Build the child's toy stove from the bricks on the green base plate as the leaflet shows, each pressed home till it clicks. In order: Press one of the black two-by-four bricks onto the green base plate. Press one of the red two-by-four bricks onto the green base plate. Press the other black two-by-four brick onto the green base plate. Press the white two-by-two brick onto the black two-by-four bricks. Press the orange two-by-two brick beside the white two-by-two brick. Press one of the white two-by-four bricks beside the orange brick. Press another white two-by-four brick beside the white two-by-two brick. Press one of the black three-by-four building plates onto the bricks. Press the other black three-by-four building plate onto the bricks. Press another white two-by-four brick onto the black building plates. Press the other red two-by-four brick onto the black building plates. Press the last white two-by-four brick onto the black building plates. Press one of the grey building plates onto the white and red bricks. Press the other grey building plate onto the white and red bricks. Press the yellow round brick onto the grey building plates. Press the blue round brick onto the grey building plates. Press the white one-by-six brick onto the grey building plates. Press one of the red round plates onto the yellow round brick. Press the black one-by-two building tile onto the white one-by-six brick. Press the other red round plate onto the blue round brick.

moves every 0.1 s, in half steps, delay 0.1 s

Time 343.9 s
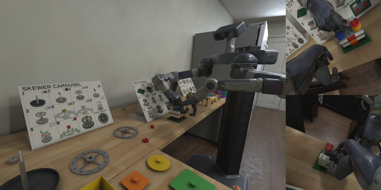C513 R566573484524594524571500430010t519529606i518562607m507545563r490543556l478542551e575525551 L573577445500600501581500442014t518473606i517433608m507457574r490460566l478461560e656520382

R501496504t499500500i499502500m500499505r500500503l500500502
R503486503m500498507r500498506l501498505
R502478501497500503500t499504500i500497501m499499511r500497510l501497508
R500482502490500509500t499505500
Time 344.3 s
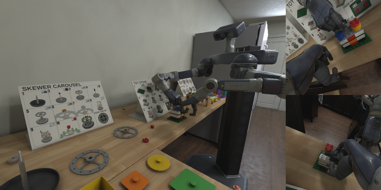C513 R566571484524594524571500430011t518528606i518564607m507543568r490542560l478541555e575525551 L573577445500600501581500442014t518473606i517433608m507457574r490460566l478461560e656520382

R500490502483500516500i500496501r500499504
R501496504480500521500t499503500i500495500
R500496502478500522500t500502500i500495500e500502549
R500496502478500520500t500502500i501495500
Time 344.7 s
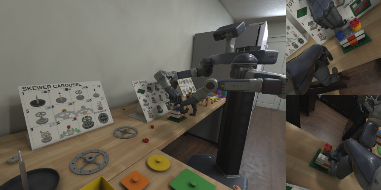C513 R565570484511599512571500430003t517533606i518559608m506543574r490540566l479539559e574525559 L573577445500600501581500442014t518473606i517433608m507457574r490460566l478461560e656520382

R500496502480500519500t500503500i500495500
R502498501486500512500t500503500i501495499
Rt500503500i500495499
R502500501500500500500t500503500
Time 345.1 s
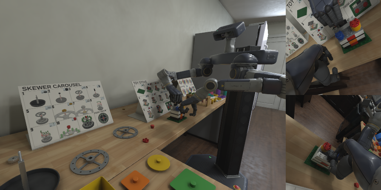C513 R565569483500600500571500430000t517536606i519554608m506543574r490540566l479539559e575527568 L574577445500600501581500442014t518473606i517433608m507457574r490460566l478461560e656520382

Rt500503500i500498500
R502504501t500504500
R503508503t500504500
R501510504t500500499
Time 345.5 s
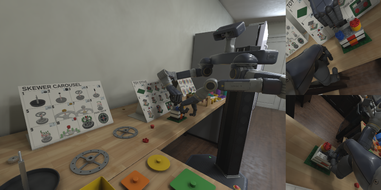C513 R565570483500600500571500430000t517540607i519552608m506543574r490540566l479539559e575527568 L573577445500600501581500442014t518473606i517433608m507457574r490460566l478461560e656520382

R500512502t501502498i501496498m500500499r500500499l500500499
R502516501t501504498i501494497m500500497r500500497l500500498
R502520501t501507497i501492495l501500497
Rt501507498i501492496m500500497r500500497
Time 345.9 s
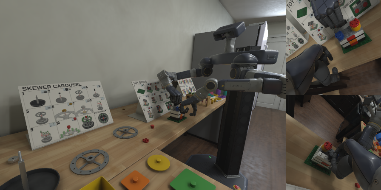C513 R565571483500600499571500430000t517540604i519551607m506543572r490540564l479539558e575528568 L574577445500600500581500442014t518473606i517433608m507457574r490460566l478461560e656520382

R501518504m500500497r500500497l501501497
Ri498494498m500500497r500500497
Rm500500497r500500497l500500498
R500516502m501500497r500500497l500500498
